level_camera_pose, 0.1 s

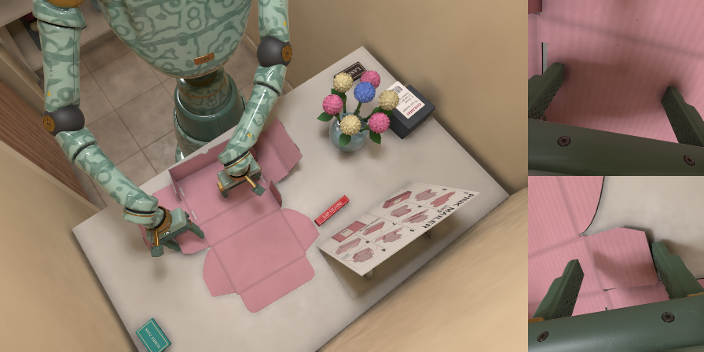R -226 1114 226, 40 89 -20, -87 31 -39, 71. L -83 1133 399, 0 100 0, -87 0 -50, 101. Base. Camera 1148, -1 94 35, 100 1 0
R443779307540589480413531461071 L479783350500600500413500450101 B500500500

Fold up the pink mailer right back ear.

R445776307546588490417540462070 L480785350499600500413500450100
